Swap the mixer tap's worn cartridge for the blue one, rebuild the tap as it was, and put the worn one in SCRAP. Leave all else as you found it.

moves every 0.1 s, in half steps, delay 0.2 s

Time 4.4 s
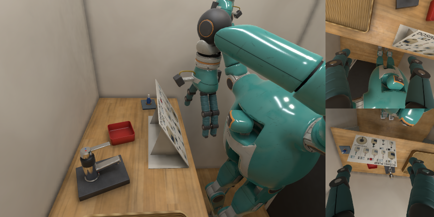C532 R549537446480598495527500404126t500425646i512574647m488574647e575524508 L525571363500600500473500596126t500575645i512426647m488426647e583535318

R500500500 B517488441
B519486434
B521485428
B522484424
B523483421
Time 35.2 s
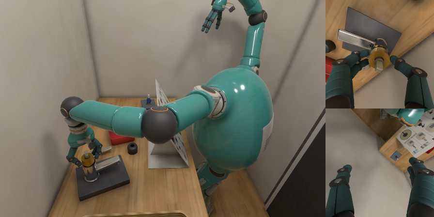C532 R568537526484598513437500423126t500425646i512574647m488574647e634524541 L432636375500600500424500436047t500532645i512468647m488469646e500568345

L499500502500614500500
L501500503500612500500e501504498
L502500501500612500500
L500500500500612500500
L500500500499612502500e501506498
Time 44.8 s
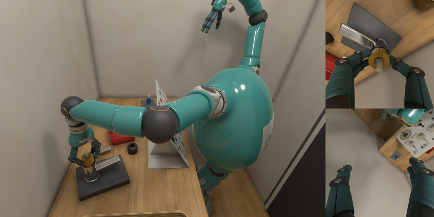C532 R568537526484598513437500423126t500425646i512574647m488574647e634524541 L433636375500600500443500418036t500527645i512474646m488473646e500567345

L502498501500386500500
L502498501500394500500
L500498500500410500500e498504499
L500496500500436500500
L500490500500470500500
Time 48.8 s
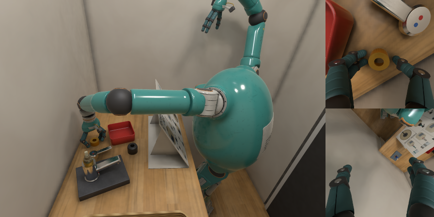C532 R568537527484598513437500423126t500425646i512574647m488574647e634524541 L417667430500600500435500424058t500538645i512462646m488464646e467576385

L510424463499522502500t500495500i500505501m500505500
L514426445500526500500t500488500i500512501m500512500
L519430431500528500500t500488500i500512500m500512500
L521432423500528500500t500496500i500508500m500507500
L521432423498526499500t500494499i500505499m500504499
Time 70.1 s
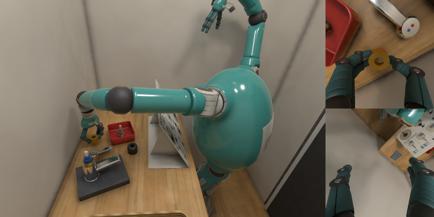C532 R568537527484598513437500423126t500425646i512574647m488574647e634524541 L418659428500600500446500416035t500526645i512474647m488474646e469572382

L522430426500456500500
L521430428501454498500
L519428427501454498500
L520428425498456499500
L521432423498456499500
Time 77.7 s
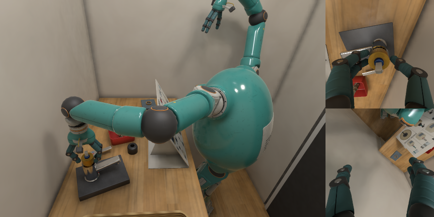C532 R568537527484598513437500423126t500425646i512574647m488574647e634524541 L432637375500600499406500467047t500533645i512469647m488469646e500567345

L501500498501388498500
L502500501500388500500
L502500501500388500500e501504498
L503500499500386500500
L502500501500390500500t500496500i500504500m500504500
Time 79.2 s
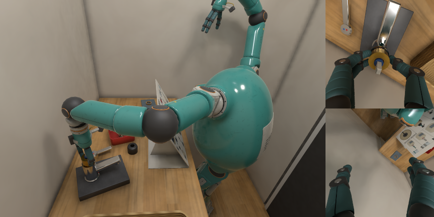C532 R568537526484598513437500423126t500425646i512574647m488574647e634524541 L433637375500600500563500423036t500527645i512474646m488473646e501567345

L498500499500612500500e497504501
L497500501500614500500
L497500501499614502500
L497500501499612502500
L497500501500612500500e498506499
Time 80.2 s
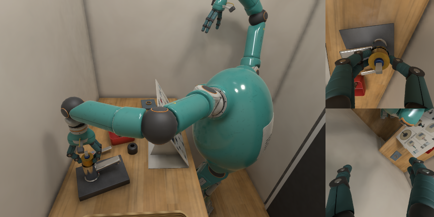C532 R569537526484598513437500423126t500425646i512574647m488574647e634524541 L432637375500600500404500472036t500527645i512474646m488474646e500568345

L501500503502614501500
L501500503499612502500
L501500503499614502500
L501500503500614500500e501504498
L501500503500612500500
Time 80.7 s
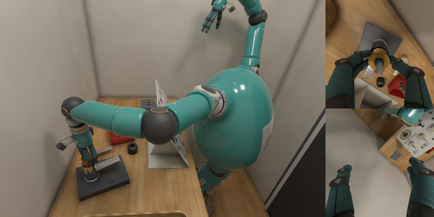C532 R568537526484598513437500423126t500425646i512574647m488574647e634524541 L432637375500600500435500576036t500526645i512474647m488473646e500568345

L502500501502612501500
L502500501502614501500
L502500501500612500500e502506497
L502500501500610500500t500488497i500510498m500510498
L502500501500598500500t500496499i500503499m500503499
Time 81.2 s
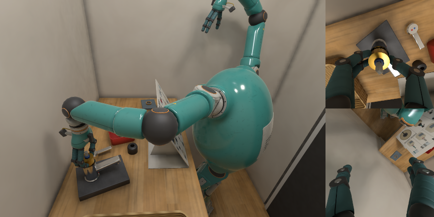C532 R568537526484598513437500423126t500425646i512574647m488574647e634524541 L433637376500600500533500594036t500526645i512474647m488473646e500568345

L502500501500572500500t500501500i500499500m500499500
L500500500500502500500t500502500i500498500m500498500
L500500500500430500500t500503500i500497500m500497500
L500500500501394498500t500504500i500496500m500497500e500502500
L499500502501386498500m500497500
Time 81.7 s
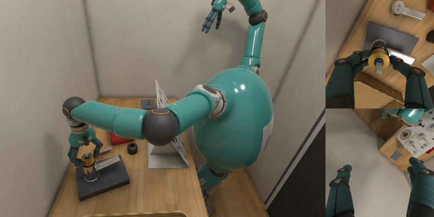C532 R568537527484598513437500423126t500425646i512574647m488574647e634524541 L433637376500600500571500570040t500529645i512472647m488471647e500569345

L497500501500386500500m500499500
L498500499500388500500m500499500
L498500499500388500500t500501500e500500500
L498500499500388500500
L498500499500386500500
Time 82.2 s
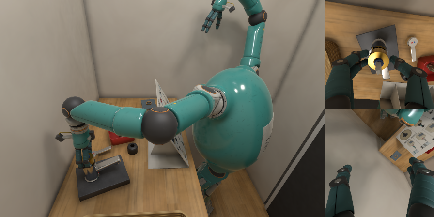C532 R568537526484598513437500423126t500425646i512574647m488574647e634524541 L433637376500600500486500599046t500532645i512468647m488468647e500568345

L499500497500386500500e497502501
L500500500501388498500
L501500498501390498500
L499500497498388499500
L498500499500388500500e500502500
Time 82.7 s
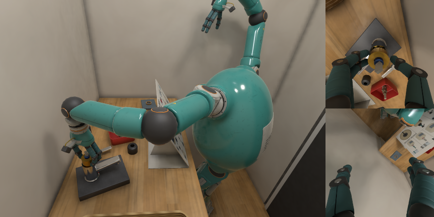C532 R568537526484598513437500423126t500425646i512574647m488574647e634524541 L432637376500600500404500528047t500533645i512468647m488468647e500568345

L500500500500388500500
L503500499500386500500
L503500499500386500500
L501500498501388498500e501502498
L501500498501388498500
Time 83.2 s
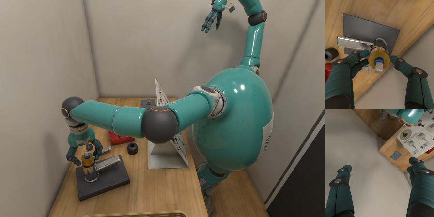C532 R568537526484598513437500423126t500425646i512574647m488574647e634524541 L432637375500600500421500439047t500533645i512468647m488468647e500568345

L500500500500388500500
L503502499500386500500
L502500501500390500500t500496500i500504500m500504500
L502500501500402500500i500505500m500505500e501504498
L502500501500420500500t500495500i500505500m500505500
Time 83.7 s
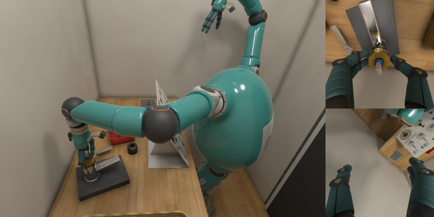C532 R568537527484598513437500423126t500425646i512574647m488574647e634524541 L433637375500600500523500403047t500533645i512468647m488468647e500567345

L500498500500454500500t500495500i500505500m500505500
Lt500501500i500505500m500505500
L500500500500498500500t500497499i500503499m500503499
Lt500490497i500507498m500507498
L501500498500508500500t500483495i500510497m500511497
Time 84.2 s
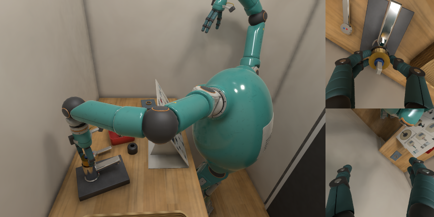C532 R568537526484598513437500423126t500425646i512574647m488574647e634524541 L433637375500600500565500424039t500529646i512474647m488473647e500567345

L501500498500546500500t500483495i500512497m500512497
L498500499500588500500i500513496m500513496
L498500499500608500500
L498500499500612500500e498506499
L497500501500614500500m500513497
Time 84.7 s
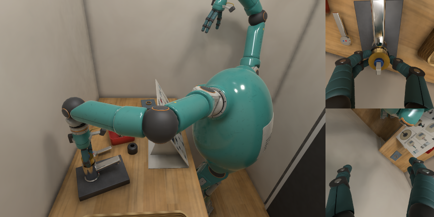C532 R568537526484598513437500423126t500425646i512574647m488574647e634524541 L433637375500600500537500407036t500527645i512474647m488474646e501567345

L497500501500614500500
L497500501500612500500
L497500501500612500500
L499500502499612502500e498506499
L499500502499612502500
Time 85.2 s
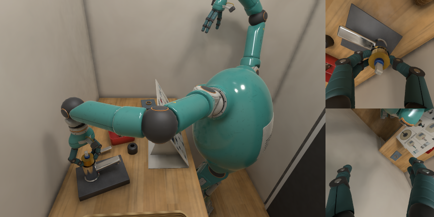C532 R569537526484598513437500423126t500425646i512574647m488574647e634524541 L433637375500600500439500421036t500527645i512474646m488474646e500567345

L498500503500612500500
L498500503500612500500
L498500503500614500500e501506498
L501500503502614501500
L501500503502612501500
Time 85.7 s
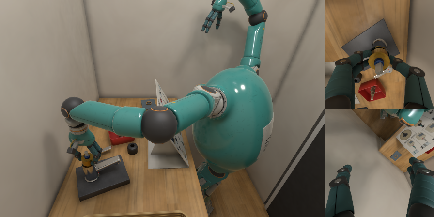C532 R568537526484598513437500423126t500425646i512574647m488574647e634524541 L432637375500600500403500523036t500527645i512474646m488474647e500568345

L501500503500612500500
L501500503499614502500
L501500503500612500500e502506497
L501500503500614500500
L502500501500614500500
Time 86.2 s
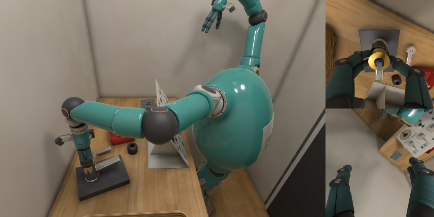C532 R568537526484598513437500423126t500425646i512574647m488574647e634524541 L433637375500600500471500596036t500527645i512474646m488474646e500568345

L503500502502612501500
L502500501502610501500t500488497i500510498m500510498
L502500501500598500500t500496499i500503499m500503499e501506498
L502500501500572500500t500501500i500499500m500499500
L502500501500500500500t500502500i500498500m500498500
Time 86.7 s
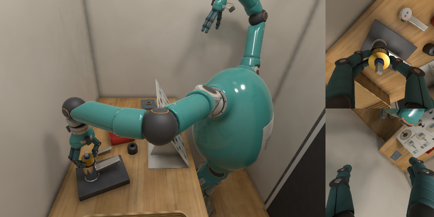C532 R568537526484598513437500423126t500425646i512574647m488574647e634524541 L433637376500600500567500574036t500527645i512474646m488474647e500569345

L500500500500430500500t500503500i500497500m500497500
L499500502500396500500t500504500i500497500m500497500
L500500500500388500500t500503500i500497500e497504501
L498500499500386500500
L498500499501386498500
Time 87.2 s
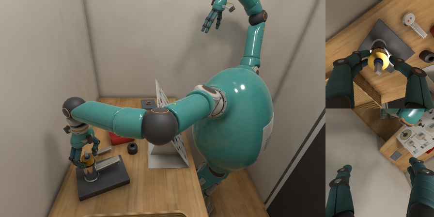C532 R568537526484598513437500423126t500425646i512574647m488574647e634524541 L433637376500600500547500588043t500530645i512470647m488470647e500569345

L498500499501388498500t500501500
L498500499500388500500
L498500499500388500500e500502500
L500500500500388500500
L498500499500388500500
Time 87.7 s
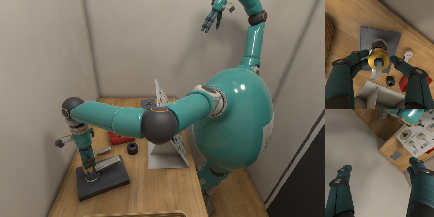C532 R568537526484598513437500423126t500425646i512574647m488574647e634524541 L432637376500600500438500579047t500532645i512469647m488468647e500568345

L499500497500388500500
L501500498500388500500e498504499
L501500498501388498500
L500500500500386500500
L501502498498386499500
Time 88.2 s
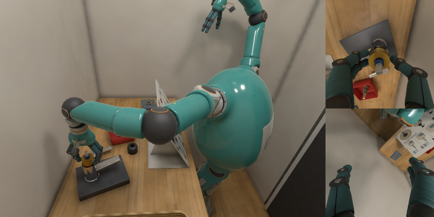C532 R569537526484598513437500423126t500425646i512574647m488574647e634524541 L432637375500600500401500487047t500532645i512469647m488468647e500568345

L501500498500388500500
L501498498501390498500e501502498
L502500501501388498500
L502500501500388500500
L503502499500388500500
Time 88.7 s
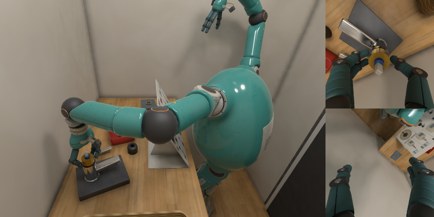C532 R568537527484598513437500423126t500425646i512574647m488574647e634524541 L433637375500600500452500412047t500532645i512469647m488468647e500568345

L502500501500388500500t500496500i500504500m500505500
L502500501500402500500i500505500e501504498
L500500500500420500500t500496500i500505500m500505500
L500500500500454500500t500496500i500505500m500505500
L500500500500484500500t500501500i500505500m500500499
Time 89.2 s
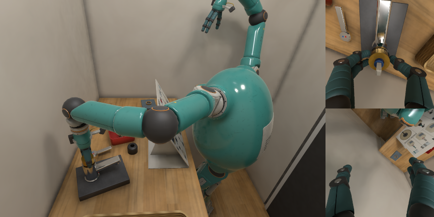C532 R568537527484598513437500423126t500425646i512574647m488574647e634524541 L433637375500600500554500416040t500529645i512472647m488472647e500567345

Lt500495499i500504499m500505499
Lt500489497i500508498m500510498
Lt500485496i500509497m500512497
Li500510497
Lt500485496i500511497m500512497
L501498498
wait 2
L499500497500542500500t500478492i500517494m500518494
L499500497500586500500t500476491i500518494m500520494
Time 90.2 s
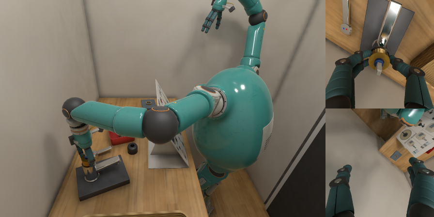C532 R568537527484598513437500423126t500425646i512574647m488574647e634524541 L433637375500600500565500424036t500527645i512475647m488474647e501567345

L498500499500604500500t500475490i500521493m500522493
L498500499500606500500e497506501
L498498499500606500500
L498498499500606500500
L498500499499608502500
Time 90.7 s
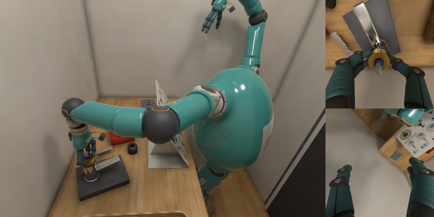C532 R568537527484598513437500423126t500425646i512574647m488574647e634524541 L433637375500600500491500400035t500526645i512475646m488474646e500568345

L499500502499606502500
L499498502500606500500e498506499
L499498502500606500500
L499500502500606500500
L499500502499608502500
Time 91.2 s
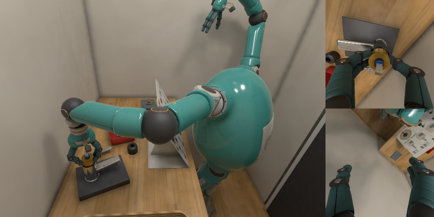C532 R568537526484598513437500423126t500425646i512574647m488574647e634524541 L433637375500600500412500453035t500526645i512475646m488474647e500568345

L501498503499608502500
L501498503500606500500e501506498
L501500503500608500500
L501500503502608501500
L502498501502606501500
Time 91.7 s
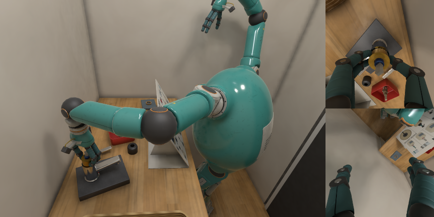C532 R568537526484598513437500423126t500425646i512574647m488574647e634524541 L432637375500600500412501548035t500526645i512475646m488474646e500568345

L502498501499606502500
L503500502499606502500e502506497
L503500502500606500500
L502498501500606500500
L503498499500606500500
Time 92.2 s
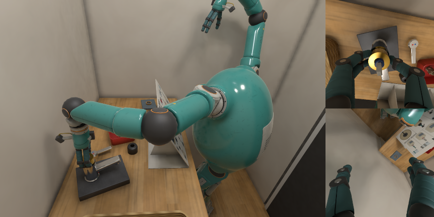C532 R568537526484598513437500423126t500425646i512574647m488574647e634524541 L433637376500600500491500600035t500526645i512475646m488474646e500569345

L503500499500606500500e502506497
L503500499500608500500
L503498499501606498500
L503500499500606500500
L503500499500596500500e501506498
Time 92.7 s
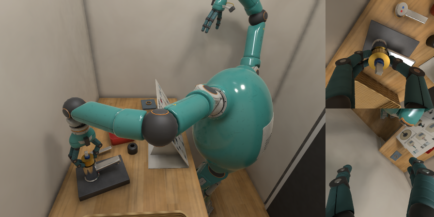C532 R568537526484598513437500423126t500425646i512574647m488574647e634524541 L433638376500600500571501570035t500526645i512475646m488474646e500569344

L501498498500584500500
L501498498501570498500
L501500498500556500500
L502500501500544500500
L502498501500534500500
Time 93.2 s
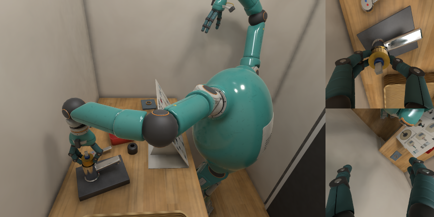C532 R568537526484598513437500423126t500425646i512574647m488574647e634524541 L433638375500600500600500491035t500526645i512474647m488475646e501570344

L501500503500520500500
Lm500519494
hold
hold
Lt500481494i500517495m500515496
Lt500493499i500506499m500505499
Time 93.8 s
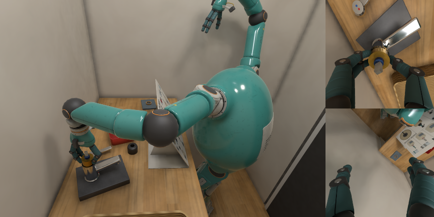C532 R568537526484598513437500423126t500425646i512574647m488574647e634524541 L433638375500600500596500473035t500526645i512474647m488475646e501569344

Lt500501500i500499500m500499500
Lt500502500i500498500m500498500
Lt500503500i500497500m500497500
L502500501t500504500i500496500m500497500
Lt500508500i500494500m500492500
Lt500506500m500492499
Lm500495500
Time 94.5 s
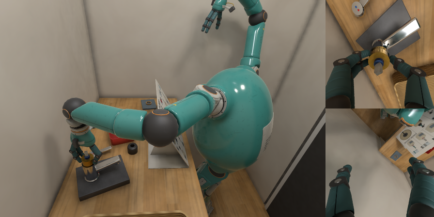C532 R568537527484598513437500423126t500425646i512574647m488574647e634524541 L433638375500600500596500472042t500530645i512470647m488471647e501569344

hold
hold
Lm500501500
L500496500t500504500i500496500m500498500
L500474500500492500500
L500448500500484500500
